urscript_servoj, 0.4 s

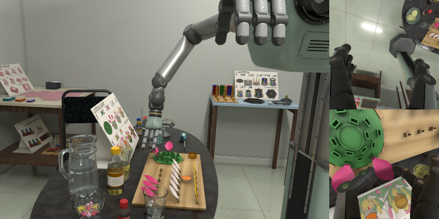R joints 70 67 -123 89 -25 10 39, 417 -391 69, 10 35 -93, 28 89 36, 37, tips 0 -29 145, 23 93 137, 0 25 146, -23 92 138. L joints 4 133 5 124 -69 40 -138, 376 413 550, 0 0 -100, 0 -100 0, 126, tips 0 76 145, 23 -74 147, 0 -74 147, -23 -74 147. Torso joints 882. Base. Camera 537 823 530, -14 -97 -22, -99 13 3
servoj([1.2195, 1.1629, -2.1511, 1.5459, -0.4390, 0.1760, 0.6769]) # right
rq_move(181) # right
set_thumb([0.000, -0.029, 0.145]) # right
set_index([0.023, 0.093, 0.137]) # right
set_middle([0.000, 0.025, 0.146]) # right
set_ring([-0.023, 0.092, 0.138]) # right
servoj([0.0658, 2.3293, 0.0896, 2.1583, -1.2061, 0.6996, -2.4098]) # left
rq_move(0) # left
set_thumb([0.000, 0.076, 0.145]) # left
set_index([0.023, -0.074, 0.147]) # left
set_middle([0.000, -0.074, 0.147]) # left
set_ring([-0.023, -0.074, 0.147]) # left
set_torso([0.882])
set_base([0.000, 0.000, 0.0000])

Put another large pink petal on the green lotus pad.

servoj([1.2050, 1.1497, -2.1492, 1.5292, -0.4268, 0.1798, 0.6780]) # right
rq_move(211) # right
set_thumb([0.000, -0.027, 0.145]) # right
set_middle([0.000, 0.022, 0.146]) # right
set_ring([-0.023, 0.096, 0.134]) # right
set_base([0.000, 0.000, 0.0002])
